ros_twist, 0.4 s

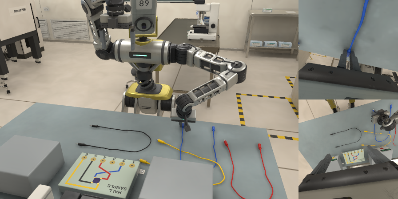R 403 -3 429, 0 0 -100, 0 100 0, 110. L 281 258 15, -50 -5 -86, 9 -100 0, 11. Base. Camera 1293 347 684, -86 -22 -46, -24 97 -2

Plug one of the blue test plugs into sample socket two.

right_twist: {linear: {x: 0.000, y: 0.000, z: 0.000}, angular: {x: 0.00, y: 0.00, z: 0.00}}
right_gripper: {position: 0.110}
left_twist: {linear: {x: 0.002, y: -0.001, z: 0.014}, angular: {x: 0.00, y: 0.00, z: 0.00}}
left_gripper: {position: 0.000}
cmd_vel: {linear: {x: 0.000, y: 0.000}, angular: {z: 0.000}}
